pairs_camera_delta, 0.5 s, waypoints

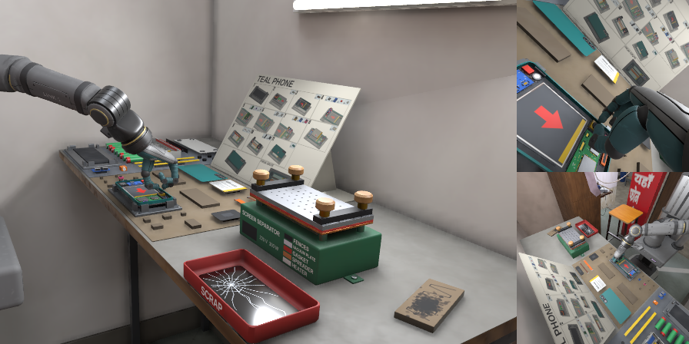R -211 40 1034, -4 96 27, 87 -10 48, 0, tips 15 29 91, 16 47 92, 5 37 62. Base. Camera 353, 4 -96 -26

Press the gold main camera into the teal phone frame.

position x=-1 y=+14 z=+5 rotation rx=-0.3 ry=-5.8 rz=-1.7 grip=+1 thumb thumb_x=+0 thumb_y=+7 thumb_z=+0 index index_x=+0 index_y=-4 index_z=-1 middle middle_x=+0 middle_y=+0 middle_z=+0 | base forward=+0 left=+0 turn_left=+0.0
